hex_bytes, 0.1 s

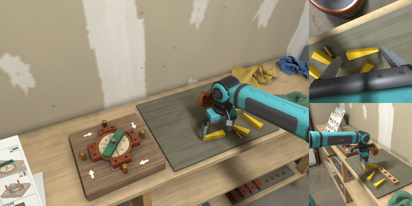R 256 784 702, 0 100 0, -96 0 -29, 110. Camera 1710, -1 67 75, 100 1 0

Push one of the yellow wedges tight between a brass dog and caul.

7EE81381A7FF8037E3011
